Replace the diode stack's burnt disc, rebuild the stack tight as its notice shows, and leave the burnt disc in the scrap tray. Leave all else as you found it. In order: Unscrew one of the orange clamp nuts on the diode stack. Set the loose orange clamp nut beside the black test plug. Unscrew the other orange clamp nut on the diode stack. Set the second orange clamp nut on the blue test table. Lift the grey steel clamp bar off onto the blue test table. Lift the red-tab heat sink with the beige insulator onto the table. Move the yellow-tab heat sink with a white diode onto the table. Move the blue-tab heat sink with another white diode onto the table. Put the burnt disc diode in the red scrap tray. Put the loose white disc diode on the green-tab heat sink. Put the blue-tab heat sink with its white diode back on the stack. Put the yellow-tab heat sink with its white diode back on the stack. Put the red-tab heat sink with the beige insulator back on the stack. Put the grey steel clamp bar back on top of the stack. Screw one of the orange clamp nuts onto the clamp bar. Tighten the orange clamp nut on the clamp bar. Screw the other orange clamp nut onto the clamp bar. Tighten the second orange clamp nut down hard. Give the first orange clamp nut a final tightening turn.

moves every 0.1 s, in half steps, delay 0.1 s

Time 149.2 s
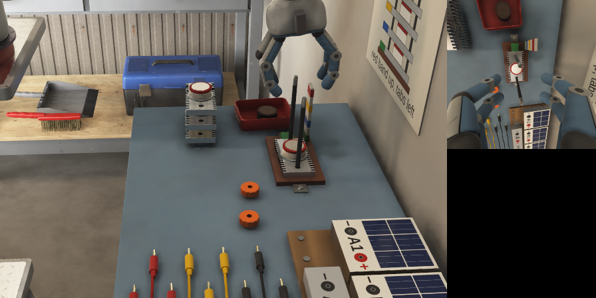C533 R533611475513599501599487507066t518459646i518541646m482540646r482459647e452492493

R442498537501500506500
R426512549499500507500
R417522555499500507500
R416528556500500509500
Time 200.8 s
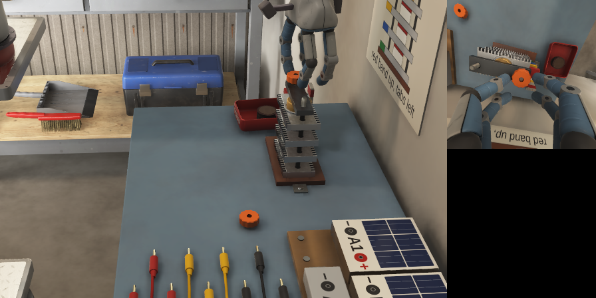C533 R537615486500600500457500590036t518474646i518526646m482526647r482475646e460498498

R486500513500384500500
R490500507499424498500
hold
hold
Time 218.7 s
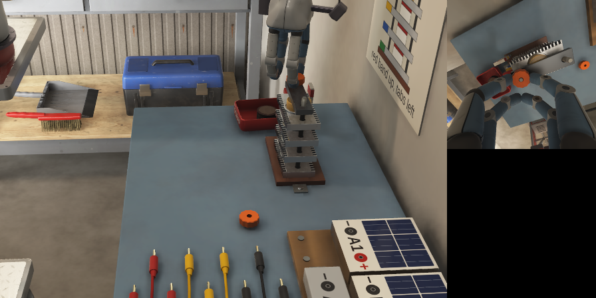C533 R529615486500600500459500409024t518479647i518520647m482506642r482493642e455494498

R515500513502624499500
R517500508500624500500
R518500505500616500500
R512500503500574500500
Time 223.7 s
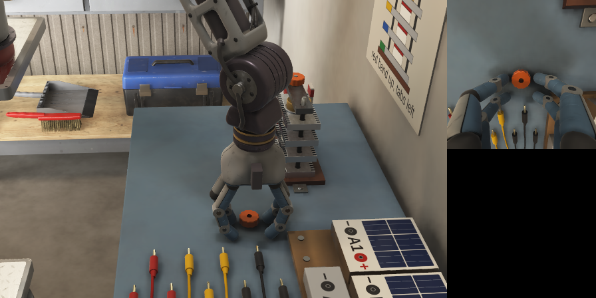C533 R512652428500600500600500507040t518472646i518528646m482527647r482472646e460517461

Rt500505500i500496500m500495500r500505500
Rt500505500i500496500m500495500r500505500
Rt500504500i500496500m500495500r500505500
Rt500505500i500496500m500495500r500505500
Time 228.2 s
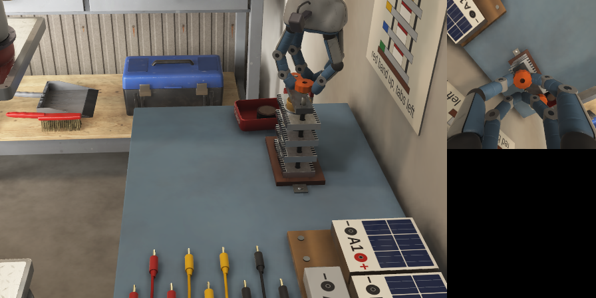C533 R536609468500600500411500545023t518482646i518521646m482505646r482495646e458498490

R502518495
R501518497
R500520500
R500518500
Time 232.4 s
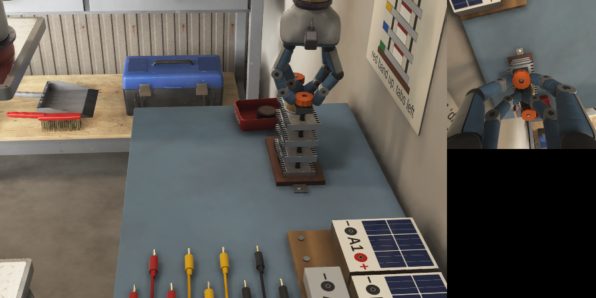C533 R535615468500600500400500508023t518481646i518519646m482505646r482495646e459499489

R500498500t500514495i500484494m500481490r500519490
R500496500t500505498i500494498m500493497r500507497
R500494500t500499500i500501500m500501500r500499500
R500496500500498500500
R498498501500490500500t500499500
R496498500500476500500i500500499m500500499r500500499
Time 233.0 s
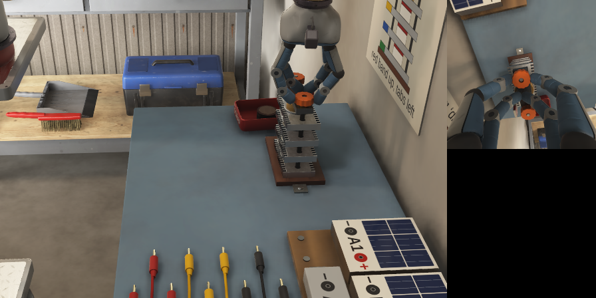C533 R535615468500600500400500508027t518479646i518521646m482507647r482493647e459499489

R490498498500438500500t500497500i500502500m500502500r500498500
R485500496498400501500t500493500i500507500m500508500r500492500
R483502492497380499500t500492500i500509501m500513500r500487500
R484500490500376500500t500495500i500507501m500515500r500485500
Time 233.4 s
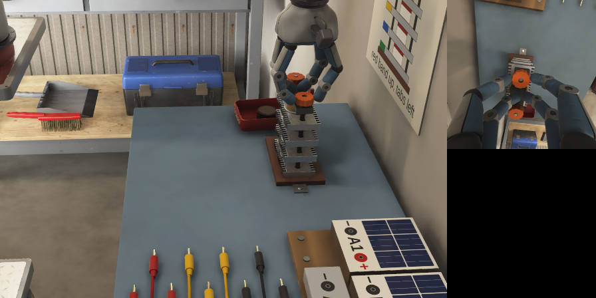C533 R533614468500600500406500467032t518475646i518524646m482509647r482490647e458498489

R487500486500376500500t500499500i500503500m500512500r500488500
R491500484500376500500t500502500i500499500
R494500483500376500500i500498500
R498500481498376501500t500503500i500497500
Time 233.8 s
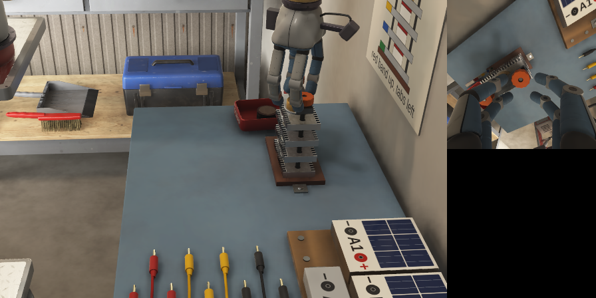C533 R530614465500600500467500406042t518471647i518530646m482524647r482476646e456497488

R504500480498376501500i500497500m500501500
R507500481500376500500t500502500
R510500484500374500500i500498500
R514500487500374500500
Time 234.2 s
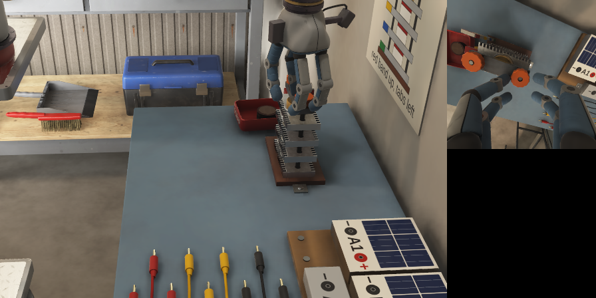C533 R531614461500600500552500415036t518474647i518527646m482525647r482475647e457498486

R518500492500376500500
R517500494500376500500
R519500498497376499500
R519502502497376499500
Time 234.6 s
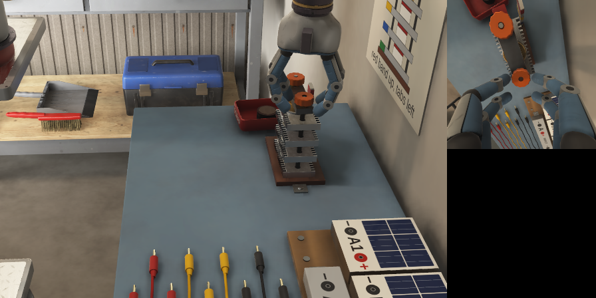C533 R534614460500600500599500488035t518474647i518525646m482525647r482475647e458500485

R517500508500376500500
R516500510500376500500
R513500514498376501500
R510500517498374501500
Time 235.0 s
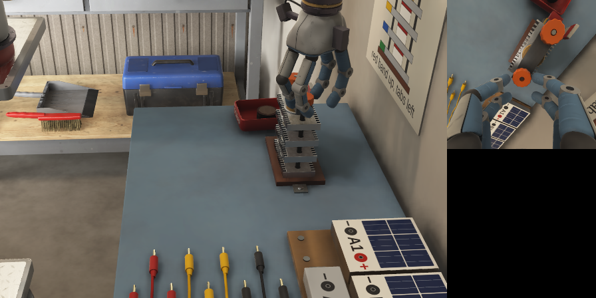C533 R537614461500600500572500570035t518475647i518525646m482525647r482475647e460502485

R505500520500374500500
R502500519500376500500
R497500517500376500500
R492500517498376501500
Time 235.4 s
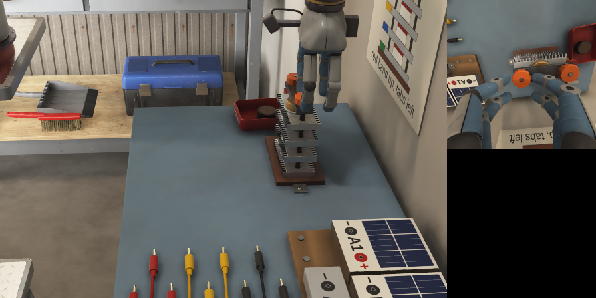C533 R539614464500600500490500600035t518475647i518525646m482525647r482475647e461503487

R490500516500376500500
R489498514500384500500
R492500506500426500500
R497500503500470500500
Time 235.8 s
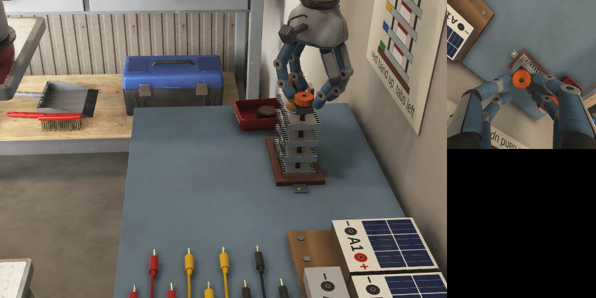C533 R537614468500600500417500556035t518475647i518525646m482525647r482475647e460501489

hold
hold
R498500501t500502500i500499500m500498500r500502500
Rt500505500i500495500m500495500r500505500
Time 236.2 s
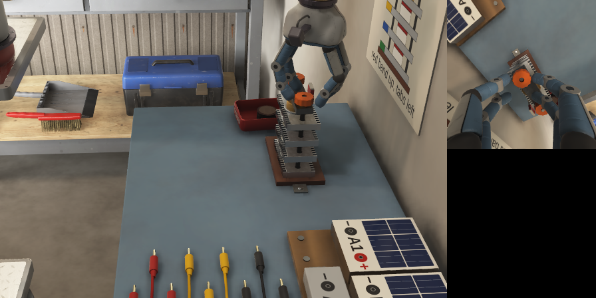C533 R537614468500600500411500545035t518475647i518525646m482525647r482475647e460500489

R498500501499502498500m500495500
R500502500499504498500t500505500i500495500m500495500r500505500
R502500499500514500500t500501500i500499500m500499500r500501500
R505500498501532502500t500507498i500492498m500492498r500508498
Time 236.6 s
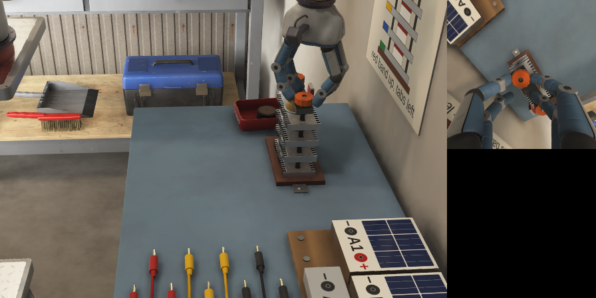C533 R536615468501600500412500547028t518478647i518522647m482520647r482480646e459500489

R507500492500568500500t500512495i500484494m500485494r500515494
R509502487500602500500t500513495i500482493m500484493r500516493
R509500485500620500500t501507498i500490497m500496499r500504499
R507500481502624499500t501508497i500488496m500500501r500500501
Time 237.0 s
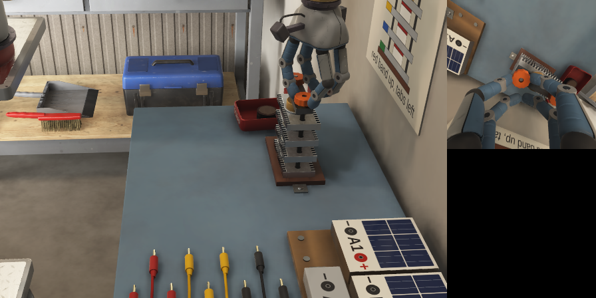C533 R538615466500600500449500586024t518480646i518520646m482507641r482493641e461501489

R502500481502624499500t501510497i500486495m500499500r500501500
R498500481500624500500t500512496i500483494m500495498r500505498
R494500481500624500500t500513495i500480492m500493496r500507496
R490500483502624499500t500515494i500478491m500492496r500508496
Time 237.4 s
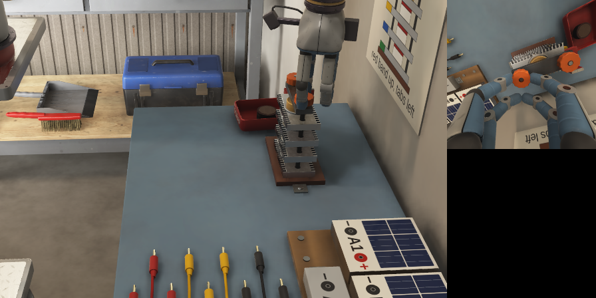C533 R538615463500600500535500594024t518480646i518520646m482507642r482493642e461503487

R487500486502624499500
R484500490500622500500t500514495r500506497
R481500493500622500500
R481500498502624499500
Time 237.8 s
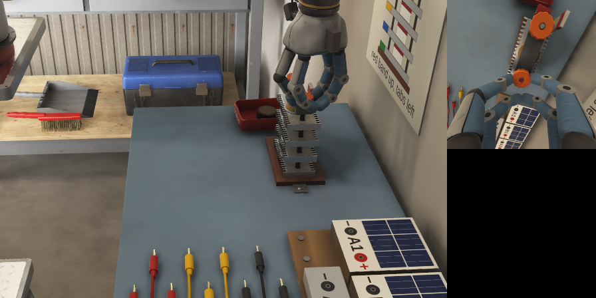C533 R536615460500600500595500532023t518481646i518520646m482506641r482494641e460502485

R483500501502624499500
R482500504500624500500
R484500507500624500500t500513495i500479492m500495498r500505498
R485500511502624499500t500511496i500482493m500497499r500503499
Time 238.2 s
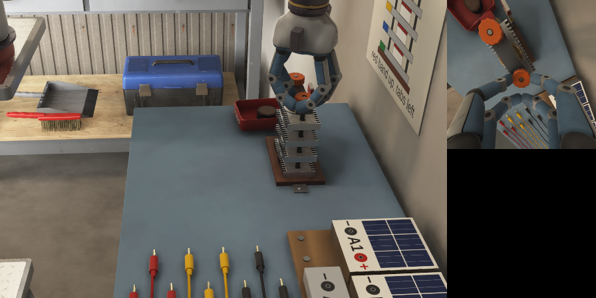C533 R532615460500600500584500446023t518481646i518520646m482506641r482494641e458499486

R489500514502624499500t500513495i500480492m500495498r500505498
R492500517502624499500
R498500519500624500500r500505498
R501500517500624500500
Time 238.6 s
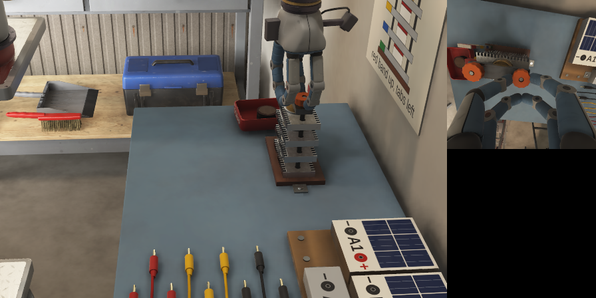C533 R530615464500600500512500401023t518480646i518520646m482506642r482494642e456497487

R506500517500624500500
R507500516502624499500t501509497i500487496m500501500r500499500
R511500515502624499500t501511496i500485495m500498499r500501499
R514500511502624499500t501506498i500492498m500504502r500495502
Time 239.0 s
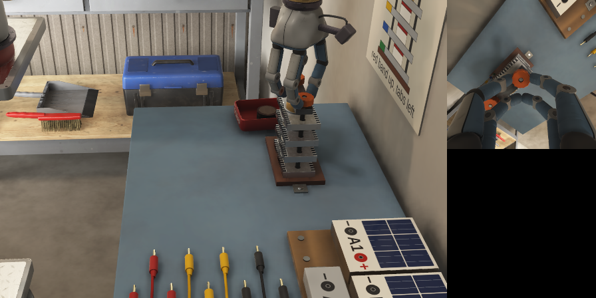C533 R531615467500600500430500428024t518480646i518519646m482507642r482493642e457497489

R519500507500624500500t500509496i500489496m500501500r500499500
R517500503500616500500t500507497i500492497m500504501r500496501
R512500501500574500500t500507498r500498501
R504500500500530500500t500509497i500488496m500499500r500501500
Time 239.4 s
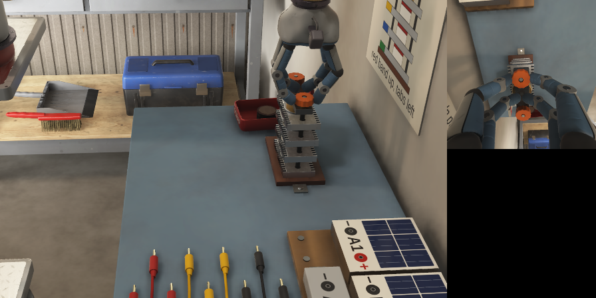C533 R534615469500600500400500503024t518479646i518520646m482509643r482490642e459499490

Rt500507498i500491497m500501500r500499500
hold
Rt500505498i500493498m500501500r500499500
Rt500502499i500498499
R499498498500498500500t500499500i500501500m500499500r500501500
R497498499500490500500m500500501r500500501
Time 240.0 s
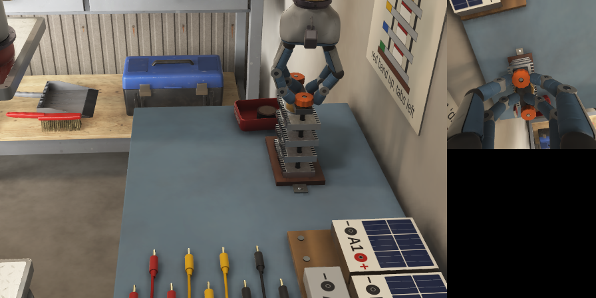C533 R535615469500600500400500509025t518479646i518520646m482510643r482489643e459499490

R496500500500476500500t500499500i500501500m500501500r500499500
R491500500500438500500i500501500m500502500r500498500
R485500496500400500500t500497500i500503500m500503500r500497500
R483500492500380500500t500497500i500504500m500504500r500496500
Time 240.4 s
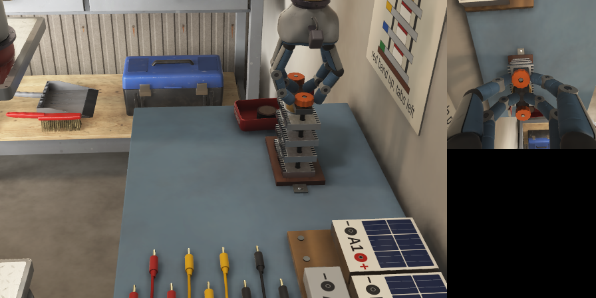C533 R534615468500600500401500487029t518477646i518522646m482511643r482489643e458499490

R484500490500376500500t500497500i500502500
R488500488498376501500t500499500m500508502r500492502
R491500484498376501500t500501500m500509503r500491503
R494500483500376500500t500501500m500509503r500492503
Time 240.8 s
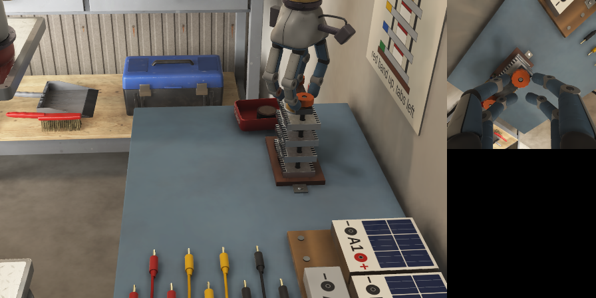C533 R531615466500600500446500416035t518474646i518525646m482515643r482484643e456497489

R497500479500376500500r500495501
R502500481498376501500m500503501r500497501
R508500483498374501500m500502500
R513500485500374500500
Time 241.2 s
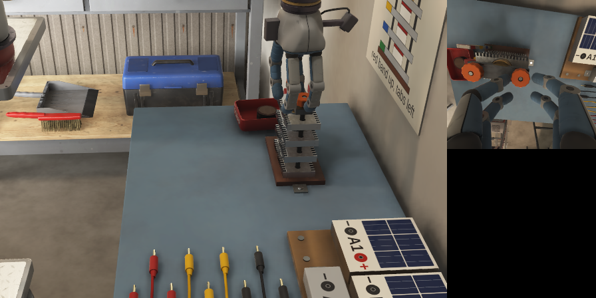C533 R530615463500600500532500405034t518475646i518525646m482524646r482476646e456497487

R514500487500376500500m500501500r500499500
R516500491498376501500
R517500494498376501500
R519500498500376500500
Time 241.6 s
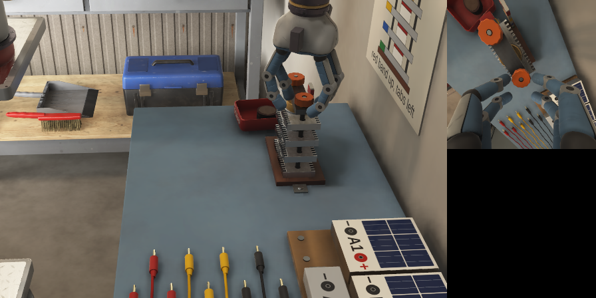C533 R533615460500600500594500466034t518475646i518525646m482525646r482475646e458500485

R519500502500376500500
R517500508500374500500
R516500510498374501500
R513500514498376501500
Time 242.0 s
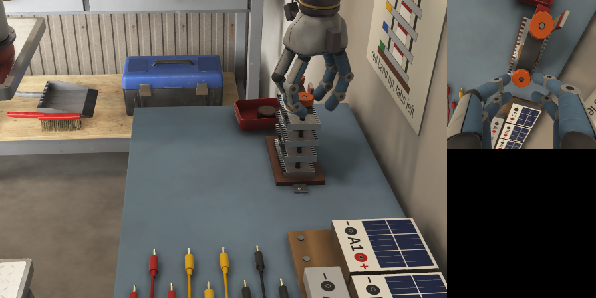C533 R537615460500600500585500552034t518475646i518525646m482525646r482475646e460502485

R510500517500376500500
R506500517500376500500
R501500517500376500500
R498500519500376500500
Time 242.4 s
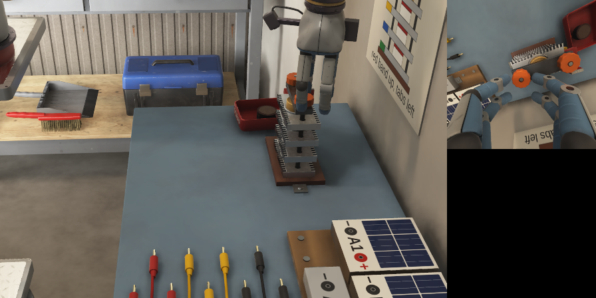C533 R539615464500600500513500599034t518475646i518525646m482525646r482475646e461503487

R493500519499376498500
R490500516497376499500
R486500513498384501500
R493500508500424500500
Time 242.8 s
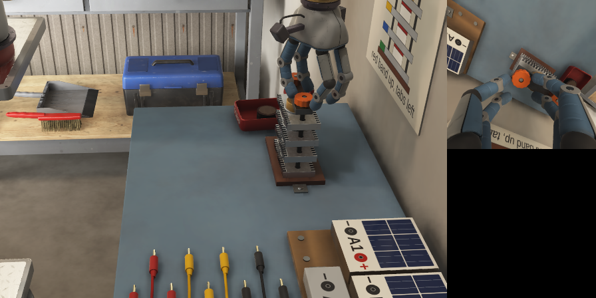C533 R537615467500600500431500572034t518475646i518525646m482525646r482475646e460501489

R496500502500470500500
hold
hold
R501500502t500501500m500499500r500501500
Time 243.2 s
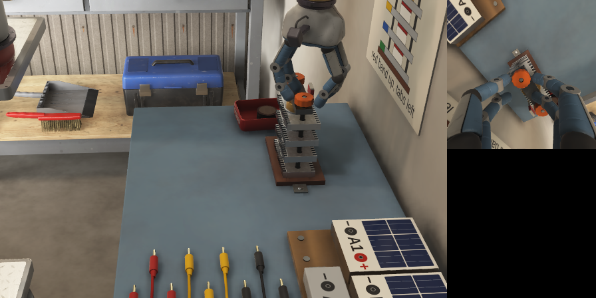C533 R536615468500600500411500545034t518475646i518525646m482525646r482475646e460500489

Rt500504500i500496500m500496500r500505500
Rt500504500
R500500500500504500500t500504500i500496500m500496500r500505500
R502500499500514500500t500499500i500496500m500496500r500505500
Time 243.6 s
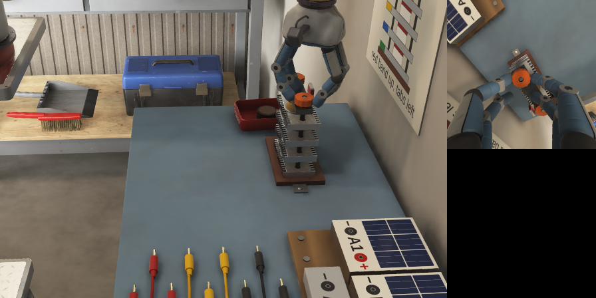C533 R536615468500600500411500546028t518478647i518522646m482522646r482479646e460500490

R505500496500532500500t500501500i500499500m500499500r500501500
R507500492502568499500t500508498i500490497m500491497r500509497
R510500489502602499500t500515495i500482493m500483493r500516493
R510500484500620500500i500481493
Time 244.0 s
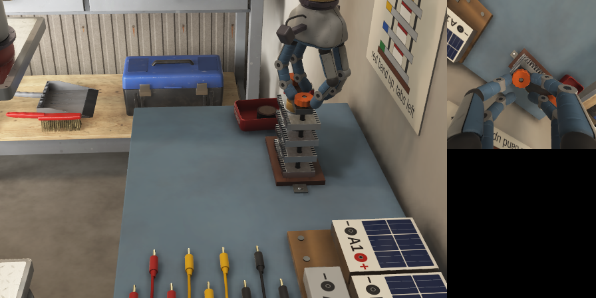C533 R538615467500600500432500574025t518479646i518521646m482516645r482485645e460501489

R508500483500624500500t501514495i500481493m500488495r500512495
R503500483502624499500t501515494i500478491m500492497r500508497
R499500483502624499500i500477491m500492497r500508497
R494500483502624499500
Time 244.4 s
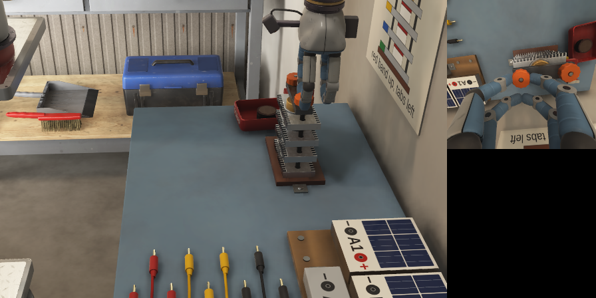C533 R539615464500600500514500599023t519480646i518520646m482506641r482494641e461503487

R490500483500624500500r500508496
R487500486501622502500
R484500490502622499500
R483500492502624499500
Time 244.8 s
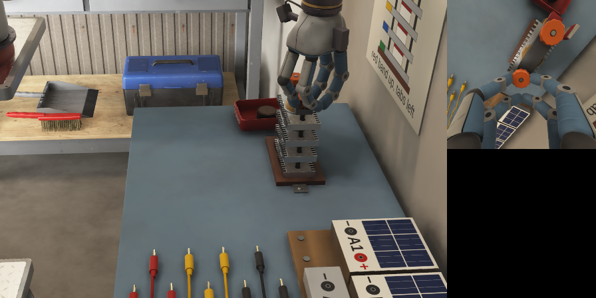C533 R537615460500600500585500552023t519480646i518520646m482506641r482494641e460502486

R481500498500624500500
R481500502500624500500
R483500506502624499500
R484500509502624499500
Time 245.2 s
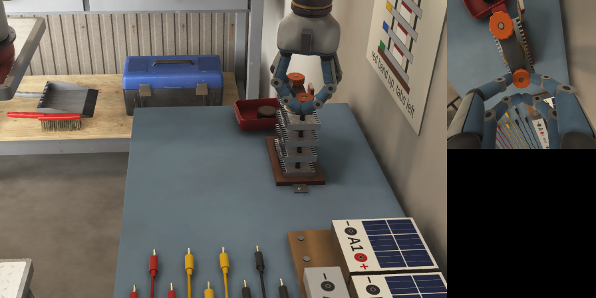C533 R533615460500600500594500466023t519480646i518520646m482506641r482494641e458500485

R486500513500624500500
R490500516500624500500
R492500517502624499500
R498500519502624499500
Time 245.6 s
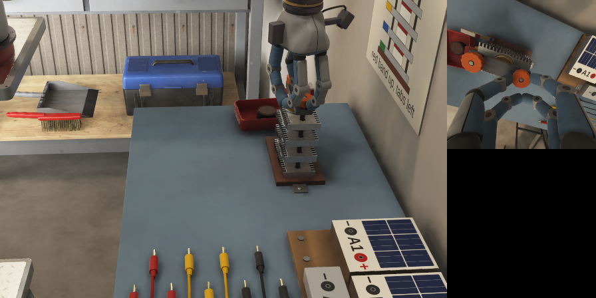C533 R530615463500600500533500406023t519480646i518520646m482506641r482494641e457498487

R502500519502624499500
R506500517500622500500
R507500516500622500500i501478491m500493497r500507497
R513500514502624499500
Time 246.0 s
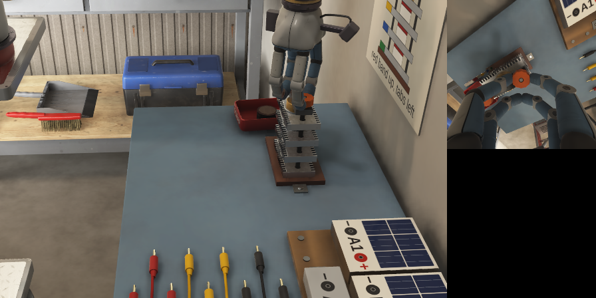C533 R531615466500600500448500414023t519480646i518520646m482506641r482494641e457497488

R514500511502624499500
R517500508502624499500
R518500505500616500500
R512500501500576500500
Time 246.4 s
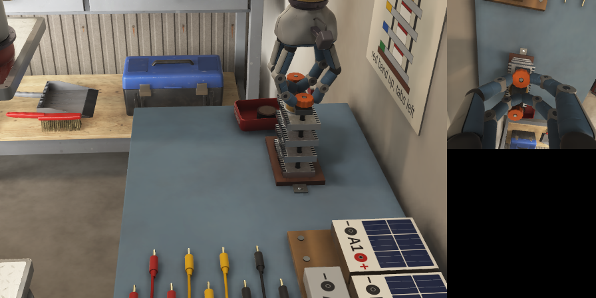C533 R534615469500600500401500486023t519480646i518520646m482506642r482494642e458498490

Ri501479491
Rt499514495i501478491
Ri501479491
Rt500511496i501484494m500495498r500505498
Rt501504498i500494498m500498499r500502499
R501498502500498500500t501500500i500501500m500501500r500499500
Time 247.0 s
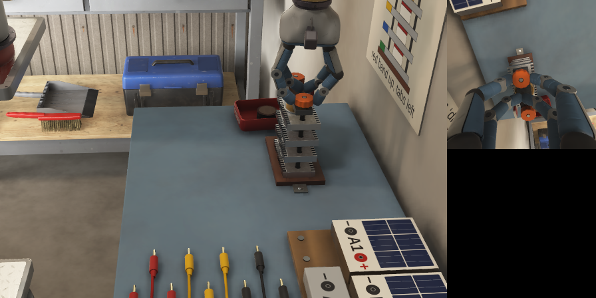C533 R535615469500600500400500509024t518480646i518520646m482506642r482494642e459499490

R498498501500492500500
R496500500500476500500t500499500m500501500r500499500
R490500498500438500500i500501500m500501500r500499500
R485500496500400500500t500497499i500503500m500503500r500497500
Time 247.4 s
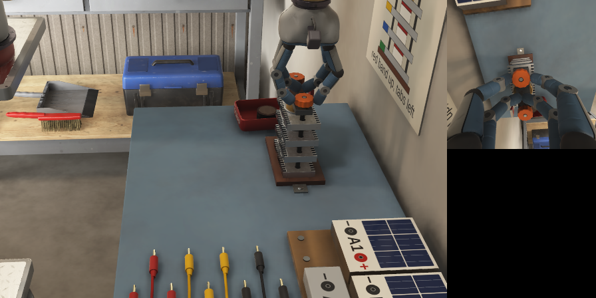C533 R534615469500600500400500496028t519478646i518522646m482508642r482492642e459499490

R483500492500380500500t500495500i500505500m500509502r500491502
R484500490498376501500i500504500m500513503r500487503
R488500488498376501500t500498500i500501500m500513503r500487503
R491500484500376500500t500501500m500509502r500490502
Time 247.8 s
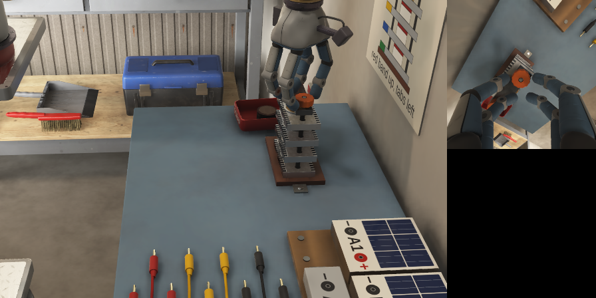C533 R531615467500600500437500422037t519473646i518526646m482517644r482483644e457497489

R495500480500376500500m500506502r500494502
R498500481500376500500
R502500481498376501500r500498501
R507500481498376501500
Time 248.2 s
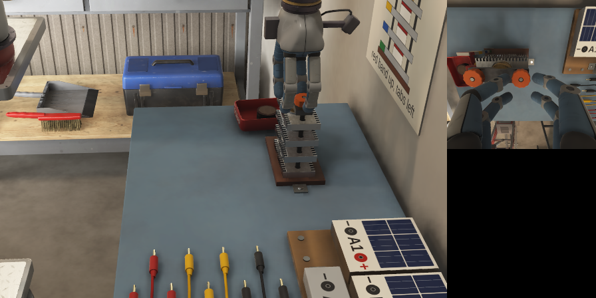C533 R530615463500600500521500402035t519475646i518526646m482525646r482475646e456497487

R510500484500374500500
R514500487500374500500
R516500491500376500500
R517500494498376501500
